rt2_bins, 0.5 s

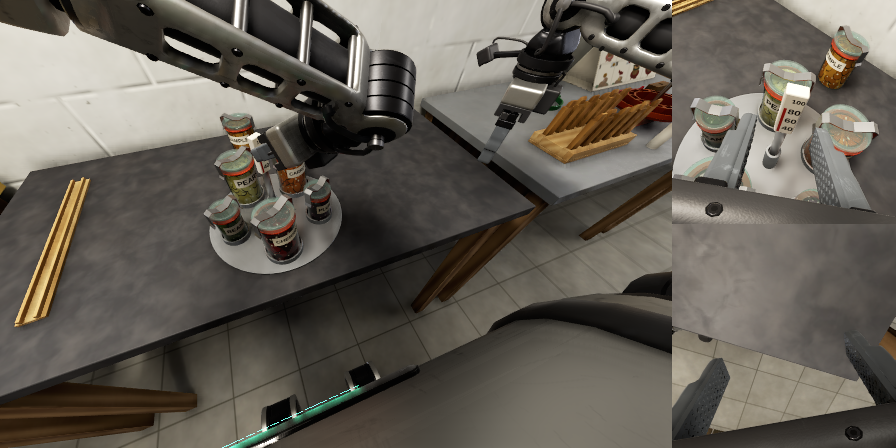R 390 -465 161, 0 0 -100, 54 -84 0, 93. L 449 -43 214, 70 46 -55, 55 -84 0, 44. Base. Head -20 52. Camera 111 -26 423, 58 -21 -78, -34 -94 0

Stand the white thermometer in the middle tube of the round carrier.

0 128 128 128 128 128 128 39 73 187 139 101 167 126 153 128 128 128 128 128
